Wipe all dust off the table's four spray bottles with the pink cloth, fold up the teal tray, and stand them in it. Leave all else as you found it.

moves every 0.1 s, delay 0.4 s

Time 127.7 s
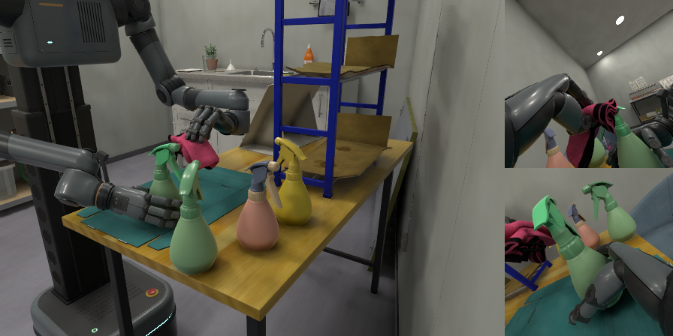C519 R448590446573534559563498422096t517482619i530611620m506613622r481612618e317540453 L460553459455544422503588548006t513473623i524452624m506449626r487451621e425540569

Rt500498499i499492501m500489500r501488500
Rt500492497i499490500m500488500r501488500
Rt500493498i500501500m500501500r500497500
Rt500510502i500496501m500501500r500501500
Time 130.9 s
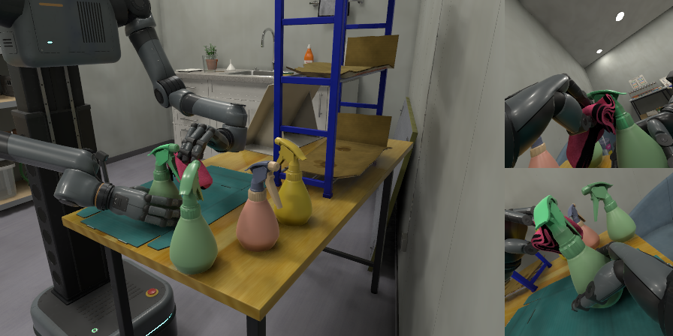C519 R448590446574534558563498422076t518498625i527587625m506594625r483591621e317540453 L459560442455544422503588548006t513473623i524452624m506449626r487451621e428539555

L488500504
L506500494
L518500487
L522500485
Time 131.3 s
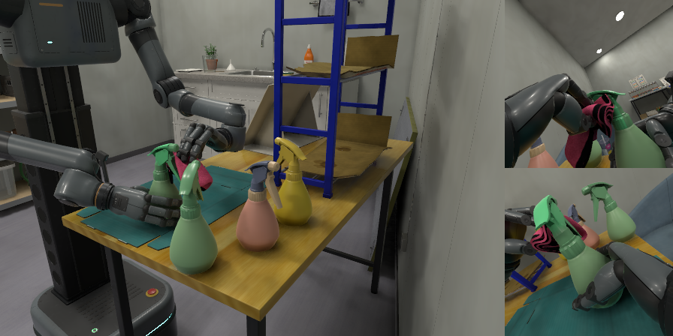C519 R448590446574534558562498422074t517499624i527586624m506594625r483591621e317540453 L455560445456544422503588548006t512473623i524452624m506449626r487451621e425540557

Rt497532501i500484500 L511500492
L493500502
Ri500484500 L481500510
Ri500485500 L477500512
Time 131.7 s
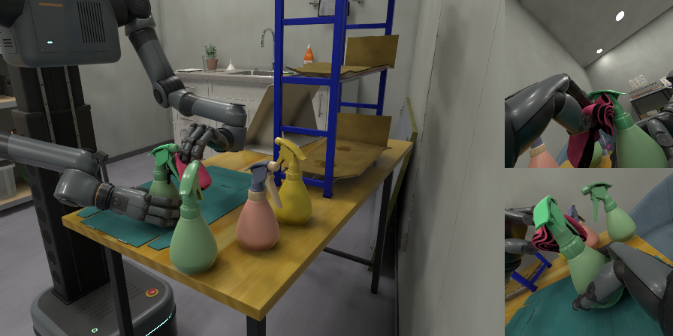C519 R448590446574534558562498422074t517500625i527586624m506594625r483591621e317540454 L460560441455544422503588548006t512473623i524452624m506449626r487451621e429538552

Ri500484500 L482500508
Ri500484500
Ri500484500 L497501499
Rt498533501i500484500
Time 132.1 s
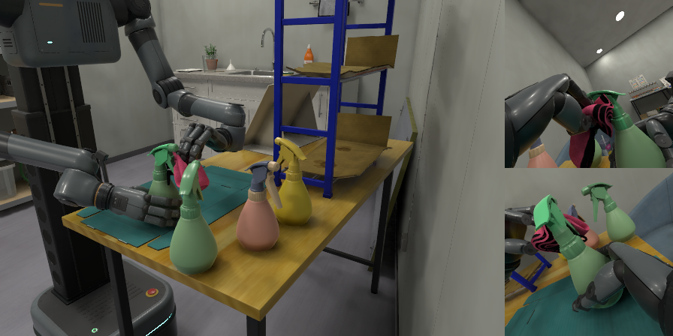C519 R448590446574534558562498422076t516498624i527586625m506594625r483591621e316540453 L454560444456544422503588548006t512473623i524452624m506449626r487451621e424540557

Ri500484500
Ri500484500 L499499499
Ri500484500 L502496504e505499508
Ri500484500 L506493511e506498513
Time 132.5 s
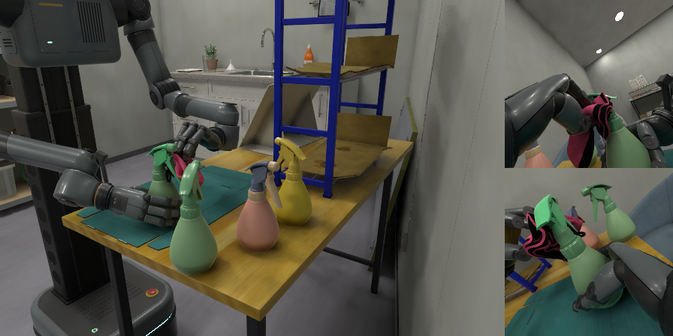C519 R448590446574534558562498422076t516498624i527587625m506594625r483591621e316540453 L452560445456544422503588548006t512473623i524452624m506449626r487451621e422541558

Ri500484500 L509491515e504498513
Ri500484500 L510488515499500500500e503499512
Ri500484500 L510475509
Ri500484500 L508463502
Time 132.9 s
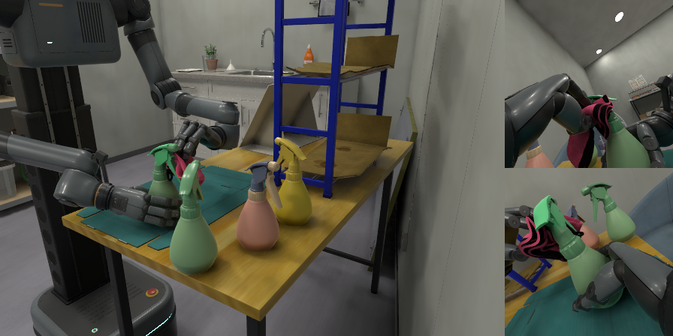C519 R448590446574534558562498422076t517498624i527587625m506594625r483591621e317540453 L453559448456544422503588548006t512473623i524452624m506449626r487451621e424541561

Ri500484500 L500477492
Ri500484500r500493500 L493498485
Rt498532501i500484500 L491508483
Ri500484500 L493509485
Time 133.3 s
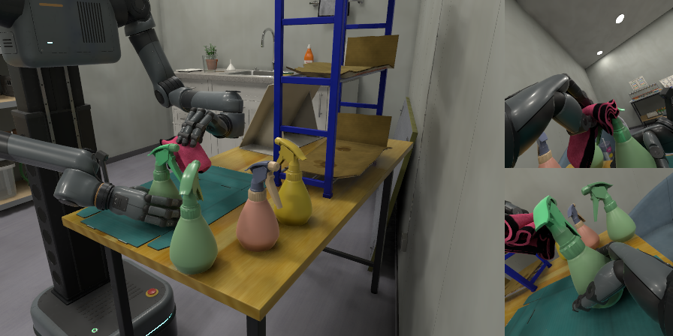C519 R448590446574534558563498422076t516498624i527587625m506594625r483591621e317540454 L457550452456544422503588548006t512473623i524452624m506449626r487451621e425540565

Ri500484500 L495506491
Ri500484500r500493500
Ri500484500r500493500
Ri500484500r500493500 L499501498
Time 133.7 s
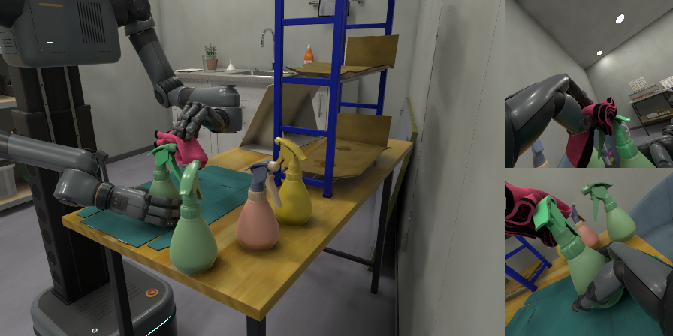C519 R448590446574534558563498422076t517498624i527587625m506594625r483592621e317540454 L454549446456544422503588548006t512473623i524452624m506449626r487451621e425540562

Ri500484500r500493500
Ri500484500r500493500
Ri500484500r500493500 L501502498
Ri500484500r500493500 L509502493
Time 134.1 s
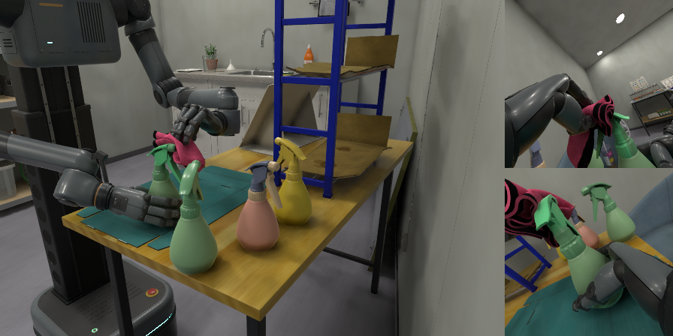C519 R448590446574534558562498422076t517498624i527587625m506594625r483591621e317540453 L454549445456544422503588547006t512473623i524452624m506449626r487451621e425540562

Ri500484500r500493500 L517501488
Ri500484500r500493500 L521501486
Ri500484500r500493500 L517501489
Rt498531501i500484500r500493500 L501500498
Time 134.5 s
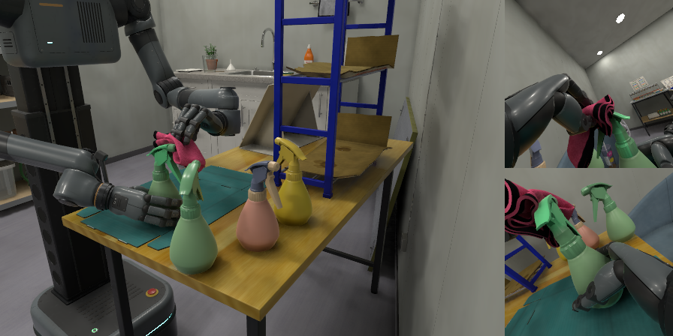C519 R448590446574534558562498422076t517498624i527587625m506594625r483592621e317540453 L454550445456544422503588547006t512473623i524452624m506449626r487451621e425540561

Ri500484500r500493501 L486500506
Ri500484500r500493501 L479501511
Ri500484500r500493500 L482501509
Ri500484500r500494500 L497502500
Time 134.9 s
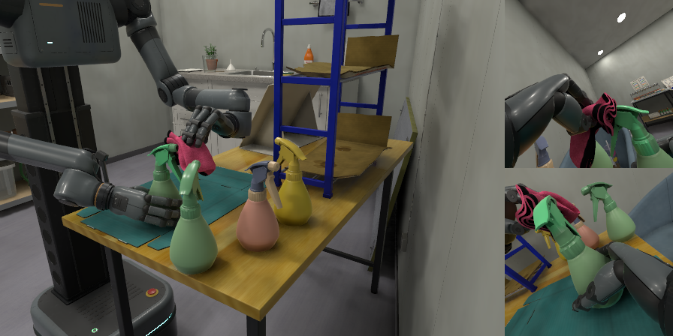C519 R448590446574534558562498422076t517498624i527587625m506594625r483592621e317540454 L461550440455544422503588547006t512473623i524452624m506449626r487451621e431538555

Ri500484500r500494500 L513501490
Ri500483500r500493500 L520501486
Ri500483500r500493500 L518501488
Ri500483500r500493500 L502501498
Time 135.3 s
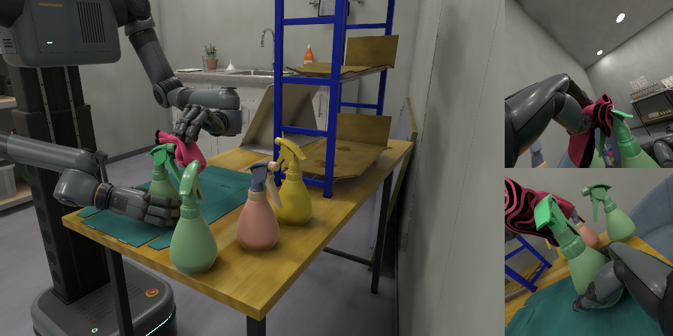C519 R448590446574534558562498422076t516498624i527587625m506594625r483592621e316540453 L455550444456544422503588548006t512473623i524452624m506449626r487451621e425540560

Ri500484500r500493500 L487500506
Ri500484500r500493500 L479500511
Ri500484500r500493500 L481501509
Ri500484500r500493500 L497502500
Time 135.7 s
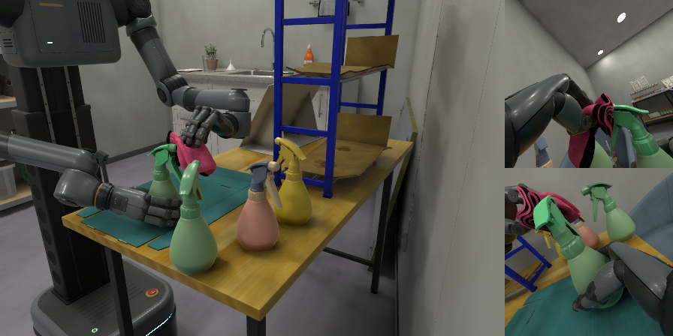C519 R448590446574534558562498422076t517498624i527587625m506594625r483591621e316540454 L461550440455544422503588547006t512473623i524452624m506449626r487451621e430538555

Ri500484500r500493500 L513501490
Rt498530501i500483500r500493500 L521501486
Ri500483500r499493500 L517500488
Ri501484500r499493500 L502500497
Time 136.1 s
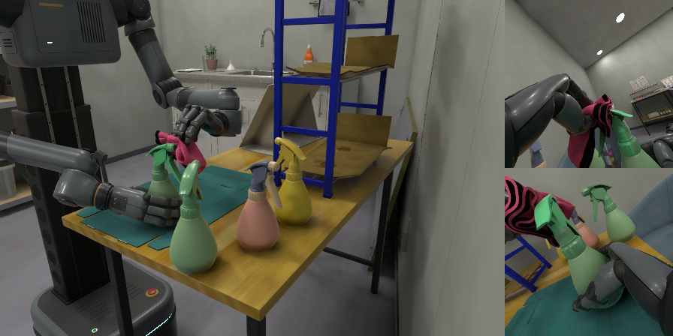C519 R448590445574534558562497422076t517498624i527587625m506594625r483591621e316540453 L454550444456544422503588548006t512473623i524452624m506449626r487451621e425540560

Ri501484500r499493500 L486500506
Ri501484500r499493500 L479500511
Ri501484500r499493500 L480501510
Ri501484499r499493500 L487502505
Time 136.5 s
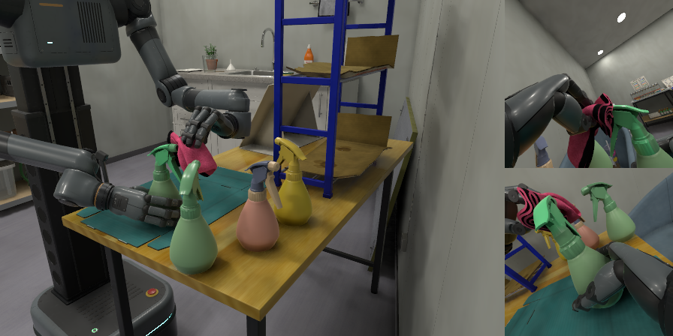C519 R448590446574534558562498422076t517498624i527587625m506594625r483591621e316540454 L461550440455544422503588547006t512473623i524452624m506449626r487451621e429538554

Ri501483499r499493500
Ri501484500r499493500
Ri501485500r499493500
Ri501485500r499493500
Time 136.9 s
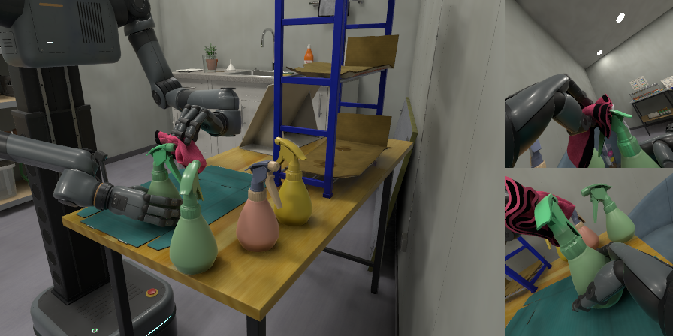C519 R448589445574534558562497422075t517498624i527586625m506594625r483591621e316540452 L453550444456544422503588548006t512473623i524452624m506449626r487451621e423541560

Ri501484500r499493500
Ri501484500r499493500 L504501496
Ri501484500m499482498r499493500 L510501493
Ri501484500m499482498r499493500 L516501489
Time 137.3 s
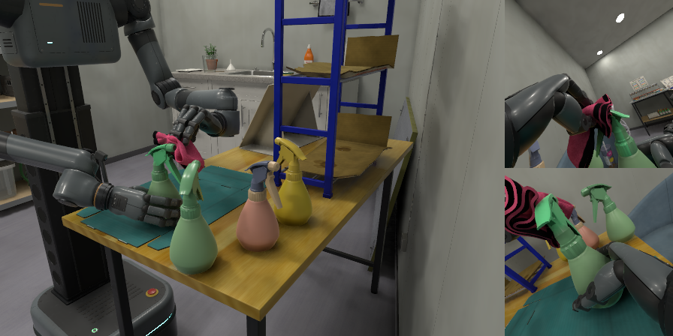C519 R448590445574534558562498422075t517498624i527586625m506594625r483591621e316540453 L453550445456544422503588548006t512473623i524452624m506449626r487451621e423541560

Ri501484500m499482498r499493500 L519501487
Ri501484500m499482498r499493500 L521500486499500501500
Ri501484500m499482498r499493500 L519500487
Ri501484500m499482498r499493500 L504500496500500500500
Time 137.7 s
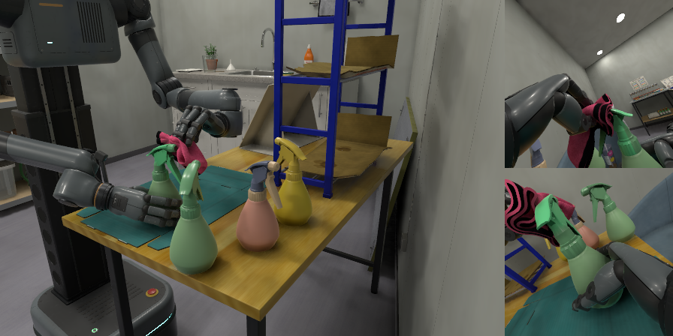C519 R448590445574534558562498422075t517499625i527587625m506594625r483591621e317540453 L457550442456544422503588548006t512473623i524452624m506449626r487451621e426540557

Ri501484500m499482498r499493500 L488501506
Ri501484500m499483498r499493501 L479501512
Ri501484500m499483498r499493501 L480501510
Ri501484500m499482498r499493500 L494502500
